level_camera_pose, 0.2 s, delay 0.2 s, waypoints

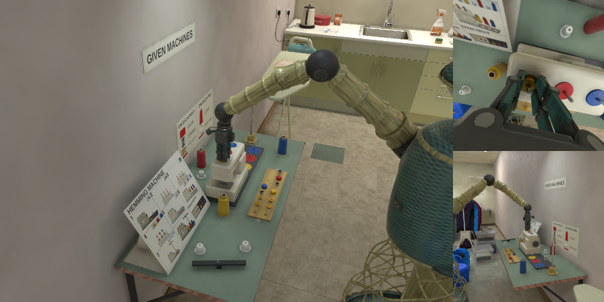R 1 945 1449, 0 100 0, 39 1 92, 23. Base. Camera 1933, 1 54 84, 100 -2 0
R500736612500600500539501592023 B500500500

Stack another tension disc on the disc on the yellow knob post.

R500736612499600500539501592036
